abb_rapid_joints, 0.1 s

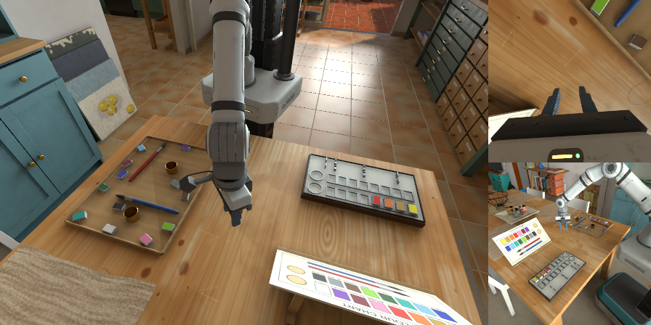R joints -31 47 86 0 47 -116, 585 321 66, 0 1 -100, -54 -84 -1, 36. Torso joints 454. Camera 866 519 574, -62 -36 -70, -52 86 1
MoveAbsJ [-31.3,47.1,85.8,0.4,46.9,-116.2], vmax, fine, tool0;
g_MoveTo 36.4;
Set_torso [454.2];

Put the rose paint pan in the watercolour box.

MoveAbsJ [-26.5,48.6,82.6,0.0,48.9,-126.2], vmax, fine, tool0;
